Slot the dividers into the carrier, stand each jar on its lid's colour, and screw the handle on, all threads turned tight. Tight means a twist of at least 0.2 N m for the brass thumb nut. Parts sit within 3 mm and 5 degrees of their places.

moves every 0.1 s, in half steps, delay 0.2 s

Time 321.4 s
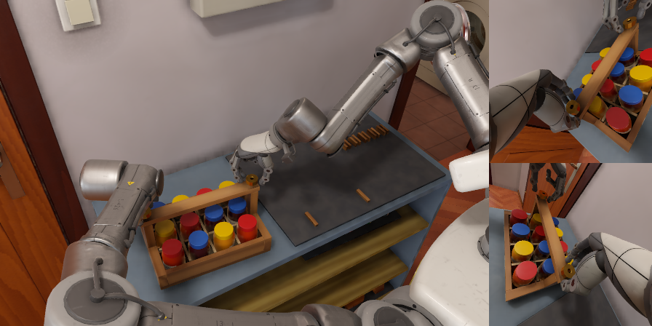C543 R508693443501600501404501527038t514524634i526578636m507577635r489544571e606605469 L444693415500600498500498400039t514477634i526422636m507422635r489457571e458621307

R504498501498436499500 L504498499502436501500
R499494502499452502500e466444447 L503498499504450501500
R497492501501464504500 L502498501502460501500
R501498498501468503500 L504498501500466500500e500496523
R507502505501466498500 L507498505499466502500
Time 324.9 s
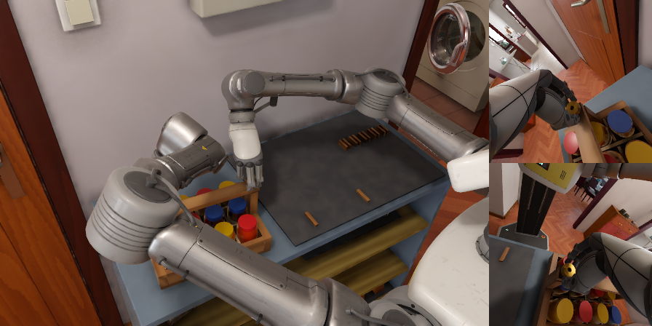C543 R507693444501600501504501400025t515531633i526572635m507571634r489543568e586646471 L444693415500600500593500536024t515471634i526430636m507432635r489457569e465612342

R504498499501610504500t501511498r500500497 L504498499501612498500t501485496i498509497r500500497e479518399
R503498499501608504500t501511498r500501497 L504496499503608499500t501486496i498510497r500500497
R503496499499600504500t501511498r500501497 L504496499503600499500t501486496m500507497r500499497
R503496499499592504500t501512497m500496499e532456501 L504498499503594499500t501487497r500499497e498510442
R503498499499580504500t501512497r500501498e514466497 L504496499503586499500t501488497
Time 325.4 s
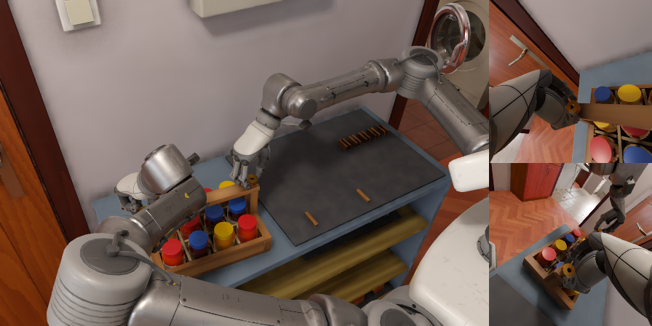C543 R508694444502600502424502436024t515530634i526571635m507570635r489544564e610638481 L444693415500600499585499447023t515469634i526428636m507430636r489457565e460614316

R503498499499574504500t501512497 L505496498501578498500t501488497r500499498e509482488
R503498499499572502500t501512497r500501499 L505498498501572498500t501488497
R503496499501570503500t501513497r499502499 L504496499501570498500t501488497m500509497r500499499
R503496499501568503500t501512497 L504496499501570498500t501488497r500498499e484538509
R501498498500568500500t501512497 L507496498501570498500t501488497e473570509
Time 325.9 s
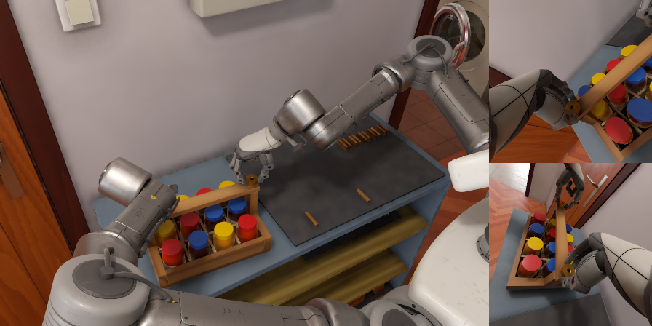C543 R508693444501600500400501505024t515530634i526570635m507570635r489545561e613631481 L444694415499600499524499403023t515469634i526428636m507430636r489455561e461613307

R501498498501580498500t501512497 L505496498499582497500t501487496m500508497e470590525
R501498498501598498500t501512497 L506496496499598497500t501487497
R501498498502608501500t501512497 L506496496499608497500t501487497
R501496498503610499500t501512497e404488448 L508496496499612497500t501487497
R501498498501610498500t501513497e405456432 L508496496499614497500t501487497
